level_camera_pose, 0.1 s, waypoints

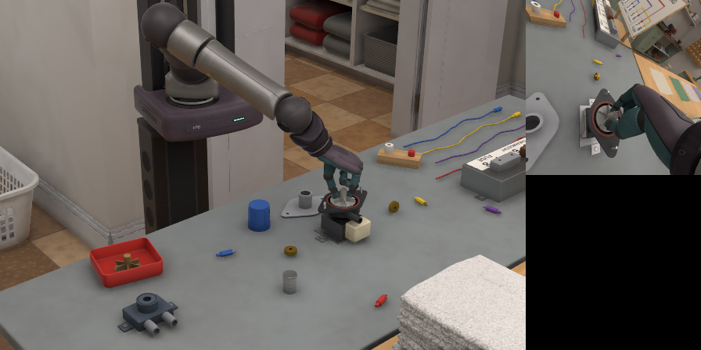R 178 920 1717, 1 100 0, 99 -1 14, 4, tips 15 34 124, 16 61 125, 7 45 62, -10 42 56, -22 42 51. Base. Camera 1014, 0 45 89, 100 0 0
R545730679501600500599499514004t500500500i500500500m500500500r500500500l500500500 B500500500

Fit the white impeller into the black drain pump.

R545732679502600500599498514000t501513496i502487496r500500501l501499501
